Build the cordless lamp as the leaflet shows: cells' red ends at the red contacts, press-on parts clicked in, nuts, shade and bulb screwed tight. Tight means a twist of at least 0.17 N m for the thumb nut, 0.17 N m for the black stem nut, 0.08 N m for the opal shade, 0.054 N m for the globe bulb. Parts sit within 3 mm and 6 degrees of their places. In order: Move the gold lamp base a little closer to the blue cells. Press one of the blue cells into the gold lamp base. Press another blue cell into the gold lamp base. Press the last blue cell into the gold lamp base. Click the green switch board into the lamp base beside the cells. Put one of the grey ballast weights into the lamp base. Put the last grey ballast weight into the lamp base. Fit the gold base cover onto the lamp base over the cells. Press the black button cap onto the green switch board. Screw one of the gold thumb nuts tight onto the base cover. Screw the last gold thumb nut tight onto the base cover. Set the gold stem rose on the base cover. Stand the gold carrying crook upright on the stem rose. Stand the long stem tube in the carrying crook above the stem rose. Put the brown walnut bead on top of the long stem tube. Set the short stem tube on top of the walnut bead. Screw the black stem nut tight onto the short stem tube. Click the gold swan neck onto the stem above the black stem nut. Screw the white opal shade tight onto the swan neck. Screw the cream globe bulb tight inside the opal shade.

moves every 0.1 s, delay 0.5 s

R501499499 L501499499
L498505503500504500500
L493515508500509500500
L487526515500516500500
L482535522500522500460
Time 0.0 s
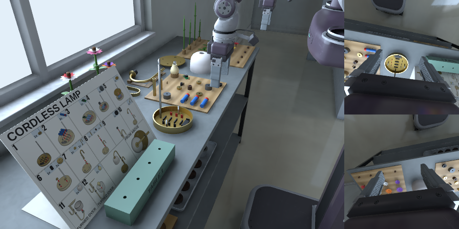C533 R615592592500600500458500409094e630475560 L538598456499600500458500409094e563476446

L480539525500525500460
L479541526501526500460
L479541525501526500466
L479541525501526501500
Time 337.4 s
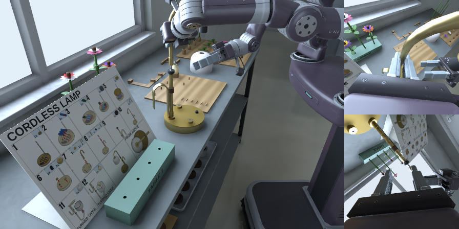C533 R526594485414525455522439424068e609520519 L498572472474559577595499532012e581544430

R529478516478498484500
R521484512484498488500
R514490507490499492500e505493503 Le499502500
R507494503495500496500
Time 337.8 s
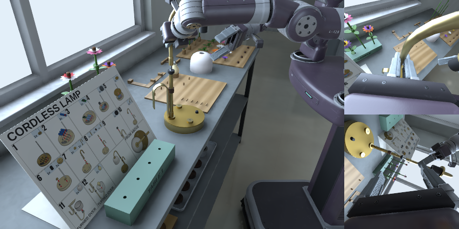C533 R540583494422528444503412452094e622511527 L498572472474559577595499532012e581544430

R503498501
hold
hold
hold
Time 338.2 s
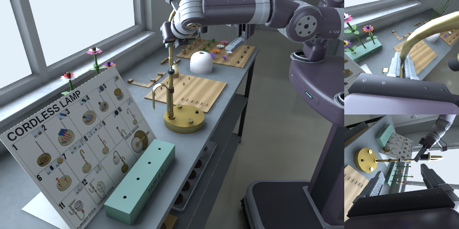C533 R552575500429526435482403481094e634505530 L498572472474559577595499533012e581544430

hold
R501498501
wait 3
L501500500500499500500
L501502500500498500500
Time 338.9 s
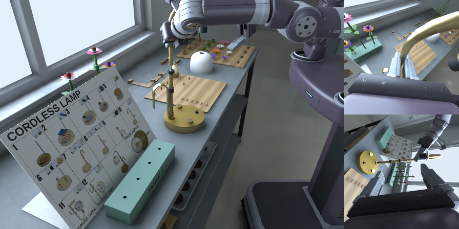C533 R552575501429526434481403482094e634504530 L498572472474559577595499533012e581544430

L502502500500498500500
L502502500
L501500500500499500500
hold
hold
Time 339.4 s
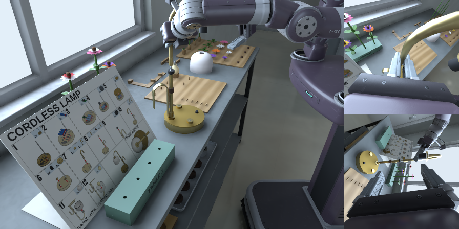C533 R552575501429526434481403482094e634504530 L498572472474559577594499533012e582544430

hold
L502499499501500500500
hold
L502502500
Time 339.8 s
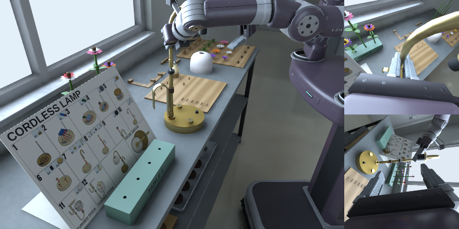C533 R552575501429526434481403482094e634504530 L498573472472559576594499535012e583544431

L501506500
L501509500500501500500
L501509500
L501512500
L501515500
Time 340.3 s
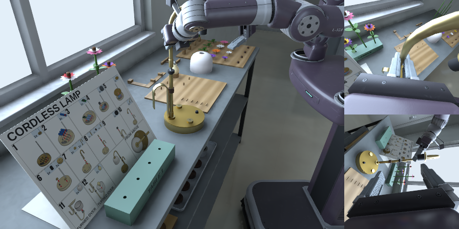C533 R552575501429526434481403482094e634504530 L498573472472558576593499535012e583544430

L501515501
hold
hold
L500509500
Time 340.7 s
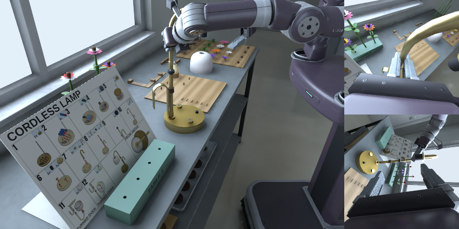C533 R553574501429526434482403482094e634504530 L498575472472557577594500535012e583545430

L500503500
L501499500
L501495500
hold
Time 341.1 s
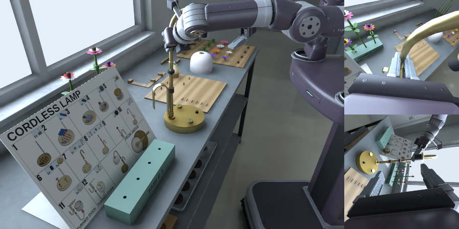C533 R553574501429526434482403482094e633504530 L498575472471558576594501535012e583545430

L502494500
L503494499
hold
L503495499
